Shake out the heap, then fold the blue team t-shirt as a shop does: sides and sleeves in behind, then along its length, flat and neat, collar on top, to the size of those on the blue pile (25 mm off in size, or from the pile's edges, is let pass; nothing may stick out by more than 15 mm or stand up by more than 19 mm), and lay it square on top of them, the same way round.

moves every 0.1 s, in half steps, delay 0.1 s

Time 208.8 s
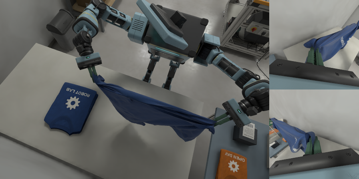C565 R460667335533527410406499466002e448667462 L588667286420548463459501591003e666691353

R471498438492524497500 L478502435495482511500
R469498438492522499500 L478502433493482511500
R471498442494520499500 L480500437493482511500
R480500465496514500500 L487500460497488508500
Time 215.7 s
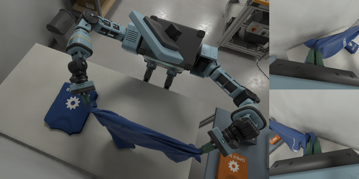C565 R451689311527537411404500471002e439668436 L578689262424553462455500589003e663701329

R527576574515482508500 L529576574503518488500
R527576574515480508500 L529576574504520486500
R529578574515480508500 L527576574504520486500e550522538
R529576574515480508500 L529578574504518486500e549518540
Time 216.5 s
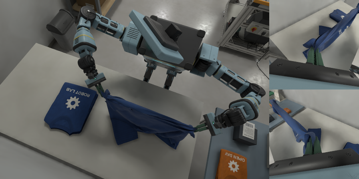C565 R463721342543558431416498446002e432678455 L590721292428568484480501598003e685712344

R527576576515480508500 L531576574504520486500
R529576576515480508500 L531576574503520488500
R529574572511478507500 L527574572503522490500
R528572570509476509500 L527574572501524490500
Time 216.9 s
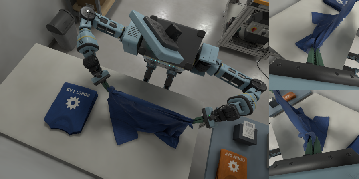C565 R469737357549566443424499435002e431684462 L596737308433574495493500600003e692714354

R528572570507474509500 L527574572499524492500
R528570570507472511500 L528572570497526492500
R528572570507472511500 L528572570499526492500
R528572570507472509500e501512512 L528572570499526492500
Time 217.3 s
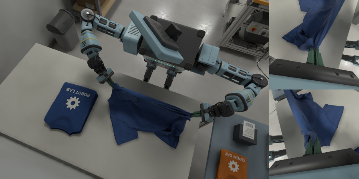C565 R474753372553572456438498422002e429692468 L601752322438578505510501599003e698715363

R528570570507472509500e501506508 L526572570499526492500
R525568572507474511500e501504506 L528572570499526492500
R526570570507474511500e498502502 L528572570497526492500
R526570570507472509500e497502496 L528572570497524492500e513500526
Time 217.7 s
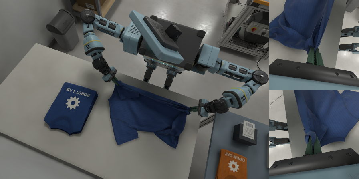C565 R480768386555577469454498411002e429694470 L607768337444582515528501596003e701714370

R525570572507472509500 L528572570499524492500e507504521
R522564567505474509500 L526566564499524494500
R513540542503484506500 L517540542499516496500
R504514517 L508514517
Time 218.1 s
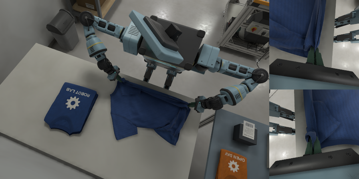C565 R485782400555581482471499404002e428696469 L612782350451584523542500591003e703714375

hold
L500502502500504500500
L500500502
hold
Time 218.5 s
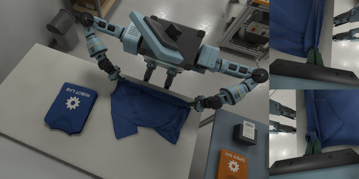C565 R485783400555582483471500404002e428696469 L613783351452585523543500590003e703714375

hold
hold
R500506500500498500517 L500506502500502500516
R500510500500498500536 L500510502500502500535
R500512502 L500512502
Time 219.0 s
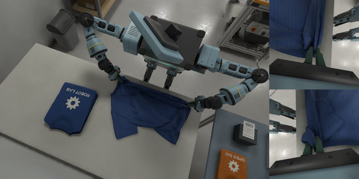C565 R485784400555582484472500404018e428697469 L613783351452585523544500590018e703714375

R500510502 L500512502
R500506500
R498496500500500500503 L502496498500500500503
R481466506 L515468492
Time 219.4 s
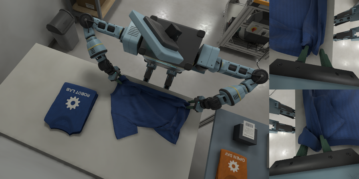C565 R485785400555582484472500404041e427699468 L613785351452585524544500590041e702714374

R460434511 L530440486500500500503
R450416514 L536424482
R452416514 L536424482
R471446509 L522450489
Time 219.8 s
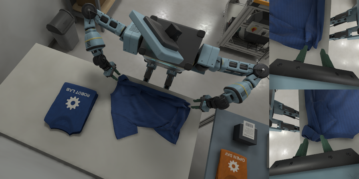C565 R477771403555582484472499404041e433685474 L619772348452585523544500590044e704712381

R490480503502500500503 L507482495
R498500500
R500502500500500500500
hold
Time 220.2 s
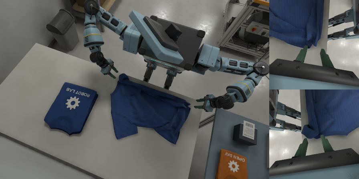C565 R474766404555582484472500404044e437681478 L621768347452585524544500590044e705711384

hold
hold
hold
Re497514510
Re492534519
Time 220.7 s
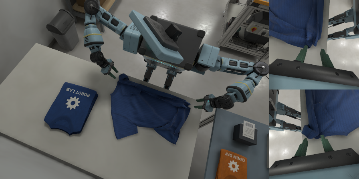C565 R474766404555582484472500404044e437681478 L621768347452585524544500590044e705711384

Re489544521 Le500506504
Re492544519
Re494542517
Re496540516
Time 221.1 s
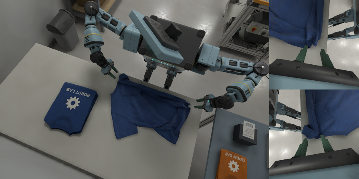C565 R474766404555582484472500404044e435689482 L621768347452585524544500590044e705711384

Re496538516
Re497536512
R500500498e495534507
Re496532503
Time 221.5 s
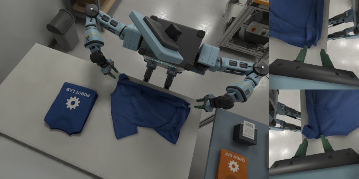C565 R474766404555582484472500404044e434697485 L621768347452585524544500590044e705712384

Re497530506
Re499528506
Re500526504
Re500522502
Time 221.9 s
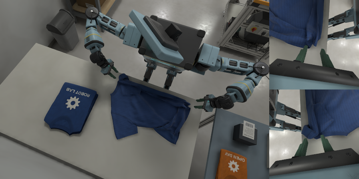C565 R474766404555582484472500404044e434703487 L621768347452585524544500590044e705711384

Re500524502
Re500526502
Re500524502
Re501522504
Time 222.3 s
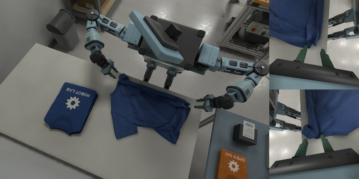C565 R474766404555582484472500404044e434709488 L621768347452585524544500590044e705711384

hold
Re500518500
Re500524500
R500502498500498500500
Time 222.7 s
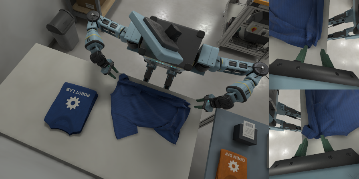C565 R474766404555582484472500404044e434713489 L621768347452585524544500590044e705712384

R500502500
hold
hold
R500496496500502500500 L498496498500498500500
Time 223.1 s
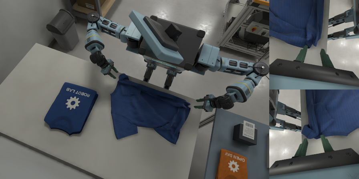C565 R474766404555582484472500404044e433715489 L621768347452585524544500590044e705712384

R504478482500514500500e498506500 L490478487500486500500
R506458466500526500500e497506492 L481458475500474500500
R507448459500530500500e492504485 L477448471498468502500
R507448457500532500500 L475446471498466502500
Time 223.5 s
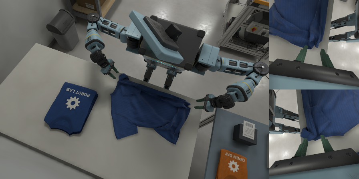C565 R475762400553582479463500407044e433715488 L619763344450585519535500594044e705712383

R507448457500532500500 L476446469500466502500
R507448457500532500500 L476446469500466502500
R507448457500532500500 L476446469500466502500
R507448459500532500500 L478446469500466502500
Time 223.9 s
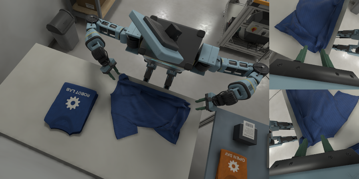C565 R476750391547582467442500418044e430715483 L614751337446584505510501600044e704712381

R505448458500532500500 L478448469500466502500
R505448458500532500500 L478448469500468502500
R505448458500532500500 L478446469500468500500
R505448458498532500500 L478446469500466500500
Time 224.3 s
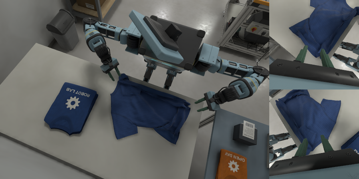C565 R478739382537582457424500435044e427713473 L609739331446583491485501599044e703712375

R505448458500532500500 L478448469500466502500
R505448458500532500500 L480446469500466502500
R505448458500532500500 L480446469500466502500
R505448460500532500500e496468437 L478446469500466502500
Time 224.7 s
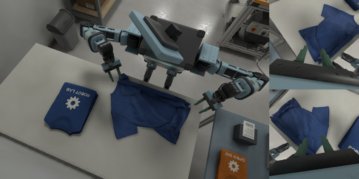C565 R479727373526582449411500454044e424710460 L604728324449583477461501592044e698712363

R505448460500532502500 L480448469500466502500
R505446460500532502500 L480448469500466500500
R505448460498530500500 L480448469500466500500e452476444
R503448460498532500500 L480446469500466502500
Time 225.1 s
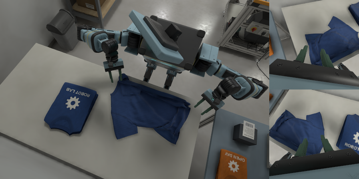C565 R480716364513582445403500476044e424702445 L600716318456583465439500579044e689710350

R503448462500532500500 L482444470498466502500
R504450464500530500500 L483450472498468500500
R505470476500518500500 L488470482500480500500
R501490492
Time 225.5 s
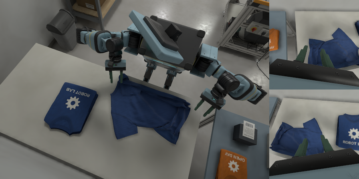C565 R481705356501582443400500499044e427694432 L596704311465582455421500561044e678704339

hold
hold
hold
R500502498e499494506 L500502500
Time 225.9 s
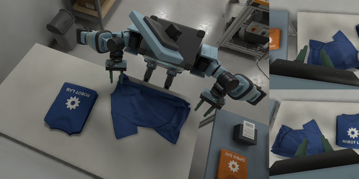C565 R481703355499582443400500502044e428692430 L595703311466582454419500559044e677703338

Re499492506 L500502500
Re499490506 L500502500e507492505
R500504500e499490506 Le509490507
Re497486508 Le509486511
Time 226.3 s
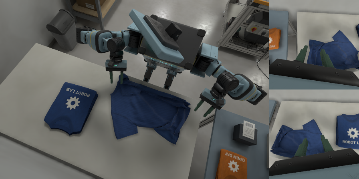C565 R481703355499582443400500502044e428691431 L595703311466582454419500559044e677702339

Re497484510 L500502500e511482511
Re499478512 L500502500e514478514
R500504502e499478512 Le514478516
Re498474514 L500502500e514472516
